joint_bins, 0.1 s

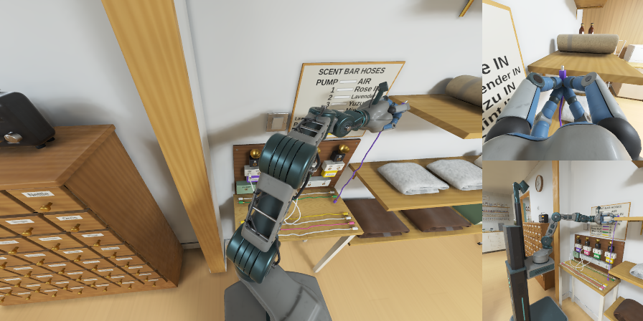R joints -38 80 16 85 34 -9 141, 505 -443 559, 23 -97 -1, -69 -15 -70, 6, tips 0 -14 157, 15 0 157, 0 11 158, -9 0 158. Torso joints 550. Base. Camera 24 154 810, 75 -8 -66, -11 -99 0

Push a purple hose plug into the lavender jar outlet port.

128 128 128 128 128 128 128 0 128 128 128 128 128 128 128 128 128 128 128 128 128 128 128 128
